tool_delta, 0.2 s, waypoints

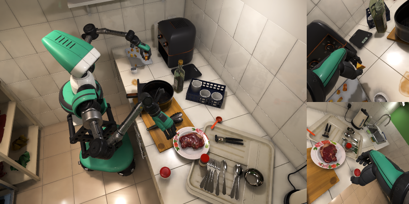R 36 860 514, -1 100 0, 81 0 -58, 54, tips 15 12 124, 21 81 126, 4 81 126, -12 82 122, -27 84 109. L -92 966 1251, 2 100 -5, -100 2 -3, 11, tips 15 -32 125, 24 -62 125, 6 -54 125, -10 -42 56, -22 -42 52. Base. Camera 1123, -3 77 63, 100 4 0

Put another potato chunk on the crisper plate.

R500500500t500500500i500500500r500500500l500500500 L557495500501503509489t501492498i499506499m501502499r500500500l501501501 B500500500
